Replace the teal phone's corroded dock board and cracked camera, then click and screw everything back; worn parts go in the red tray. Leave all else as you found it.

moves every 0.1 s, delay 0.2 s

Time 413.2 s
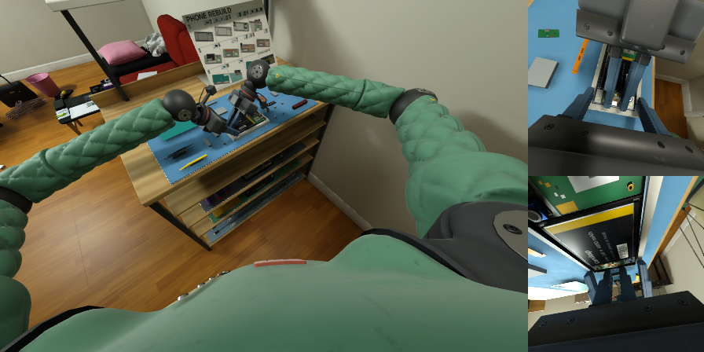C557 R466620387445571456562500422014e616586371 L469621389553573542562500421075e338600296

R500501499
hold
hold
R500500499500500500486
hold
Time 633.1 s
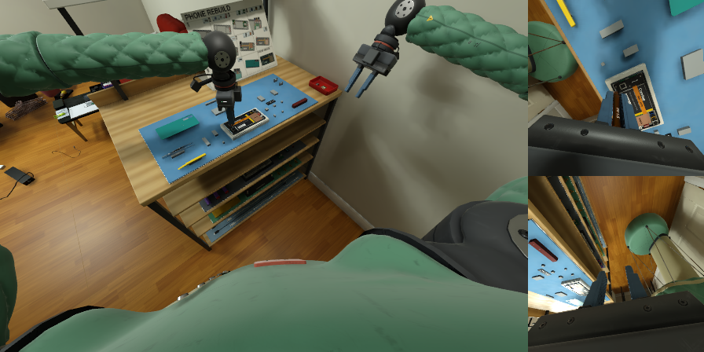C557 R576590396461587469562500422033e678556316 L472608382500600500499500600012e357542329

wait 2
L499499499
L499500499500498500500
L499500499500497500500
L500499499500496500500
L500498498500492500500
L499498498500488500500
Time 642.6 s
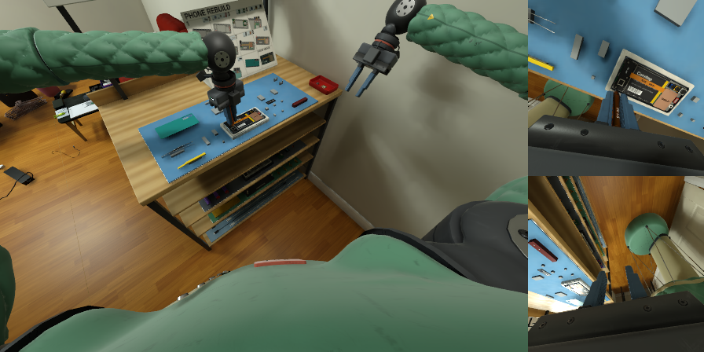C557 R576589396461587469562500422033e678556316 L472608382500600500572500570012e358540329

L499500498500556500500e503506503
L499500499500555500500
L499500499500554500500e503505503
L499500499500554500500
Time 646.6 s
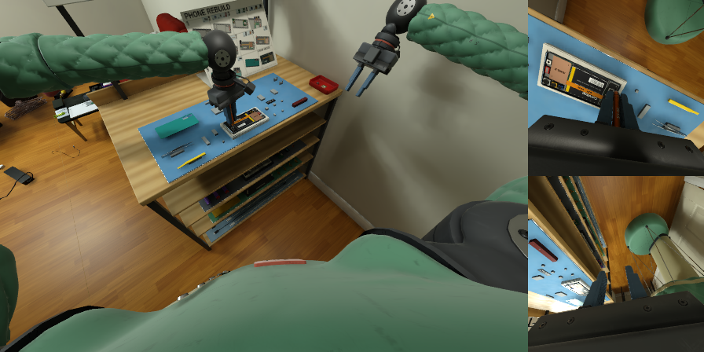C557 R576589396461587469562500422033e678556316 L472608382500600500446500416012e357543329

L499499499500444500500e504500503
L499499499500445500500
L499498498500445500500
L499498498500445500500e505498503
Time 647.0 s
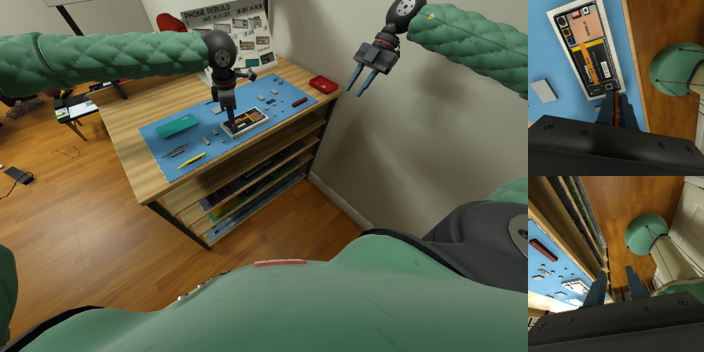C557 R576589396461587469562500422033e678556316 L472608382500600500527500404012e358542329

L499498499500445500500
L500498499501445500500
L500499499501445500500e503502503
L499499499500446500500
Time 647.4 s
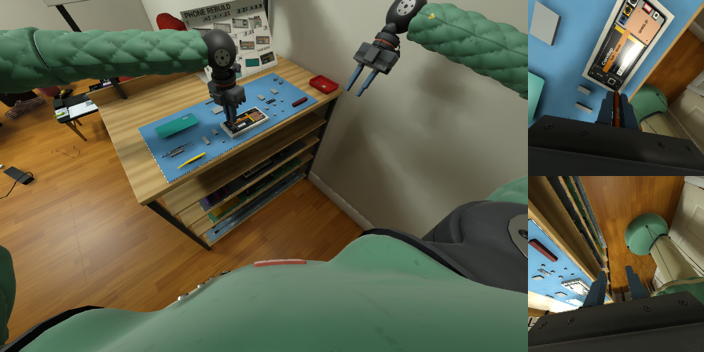C557 R576589396461587469562500422033e678556316 L472607382500600499589500454012e358540329

L499499499500445500500e504499503
L500499499500445500500
L500498499500445500500e504499503
L499499498500444500500
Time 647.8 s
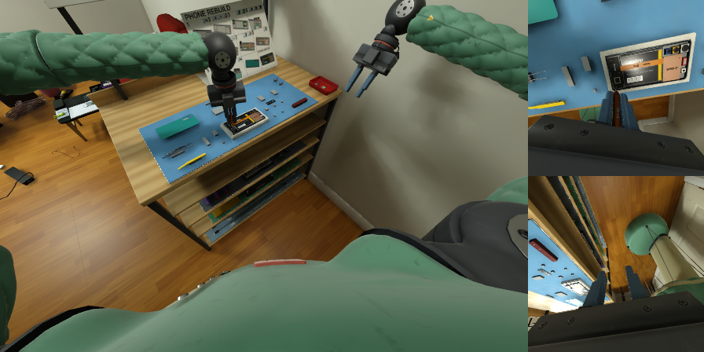C557 R576590396461587469562500422033e678556316 L472608382500600500594500535012e358540329

L499498498501446500500e503498502
L499498499501444500500
L500498499500448500500e504498503
L500499499500464500500
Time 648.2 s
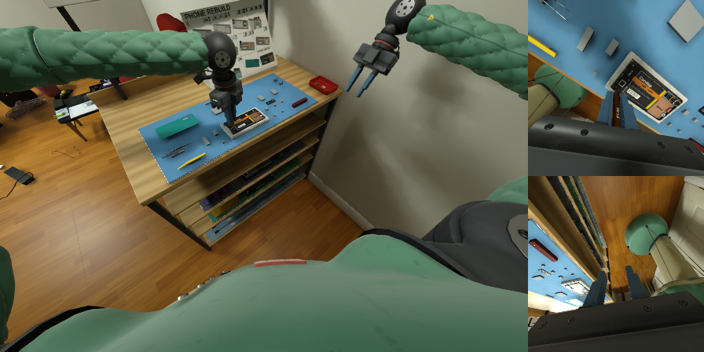C557 R576590396461587469562500422033e678556316 L472608382500600500537500593012e358538329

L499498499501482500500
L499499499500493500500
hold
hold
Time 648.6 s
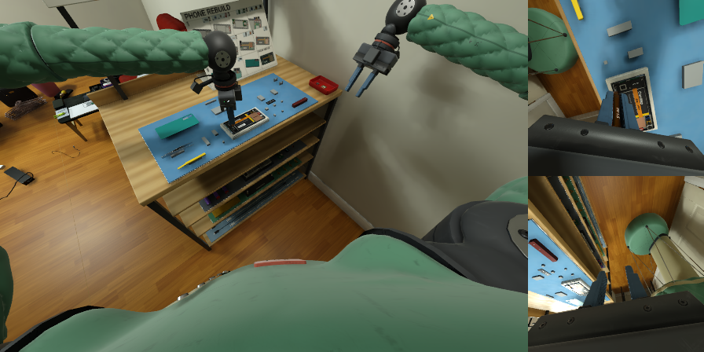C557 R576590396461587469562500422033e678556316 L472608382500600500484500599012e358537329

hold
L500500498501501500500
L500501498501506500500
L499501499500525500500
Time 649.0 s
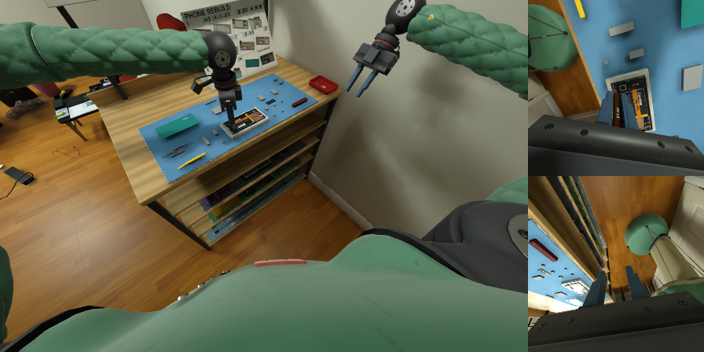C557 R576590396461587469562500422033e678556316 L472608382500600500482500598012e358537329

L499500499500544499500e504506503
L499500499500553499500
L499500499500556500500
L500500499500556500500e504507504
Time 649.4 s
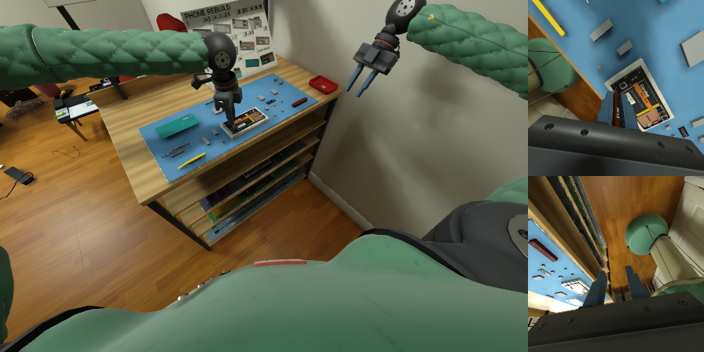C557 R576589396461587469562500422033e678556316 L472608382500600500526500596012e358538329

L500500499500555500500
L499500499500555500500
L499500499500555500500e503507503
L499500499499556500500
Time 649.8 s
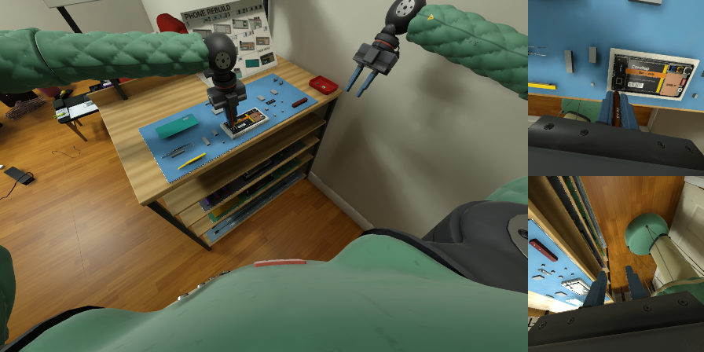C557 R576590396461587469562500422033e678556316 L472609382500600500589500545012e358540329

L499500499500556500500e504503503
L499500499500554500500
L499500499500555500500
L499500499500555500500e503505503
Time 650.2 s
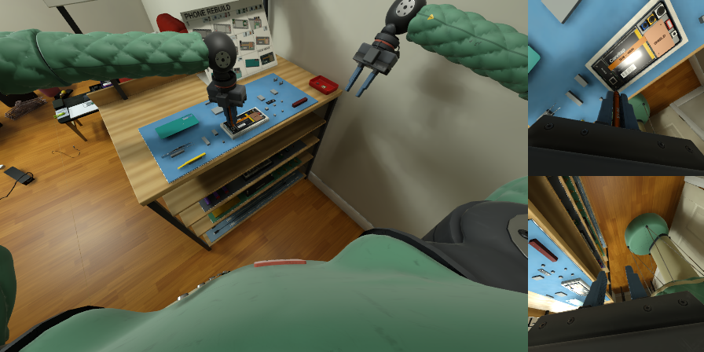C557 R576589396461587469562500422033e678556316 L472608382500600500593500464012e358540330

L499500499500555500500
L499500499500555500500
L499500499500555500500e503505503
L499500499500555499500
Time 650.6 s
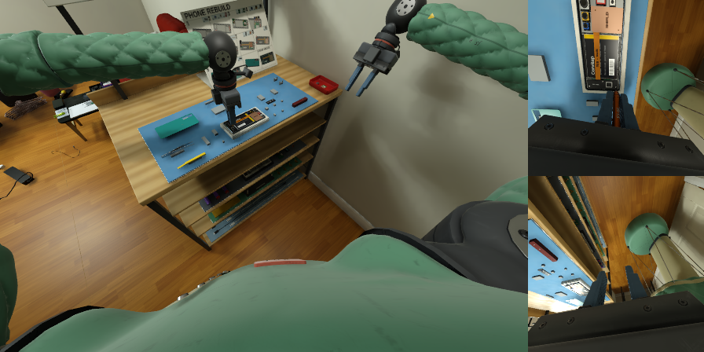C557 R576589396461587469562500422033e678556317 L472608382499600499536500407012e358541330

L499500499500556499500e502505502
L499500498500556500500
L500500498500555500500e503505503
L500500498500555500500
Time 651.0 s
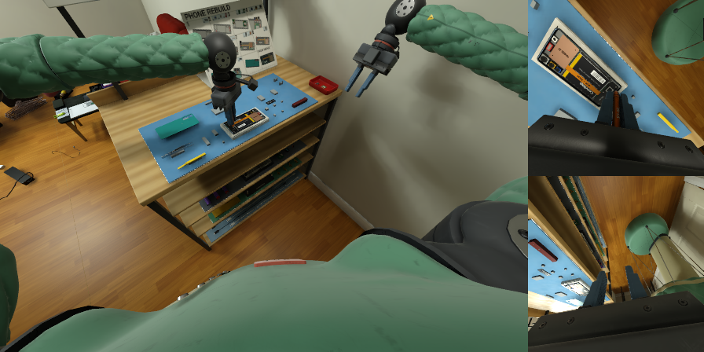C557 R576590396461587469562500422033e678556316 L472608383500600500456499410012e358543330

L499500498500556500500e504505503
L499500499500556500500
L499500499499555500500e502503502
L499500499500555500500
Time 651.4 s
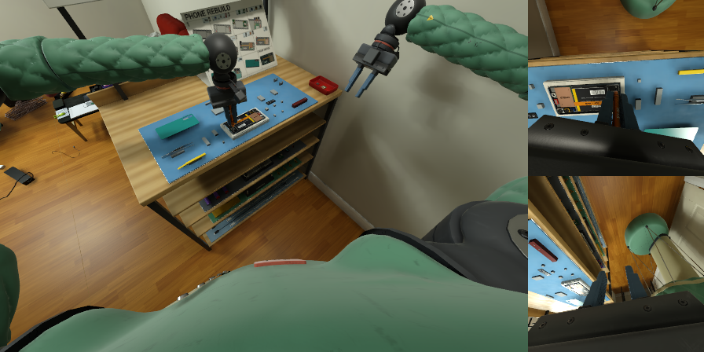C557 R576590396461587469562500422033e678556316 L472608382499600500404499472012e358544330

L499500499500555500500
L499500499500555500500e502503502
L499500499500552500500
L499500499500540500500
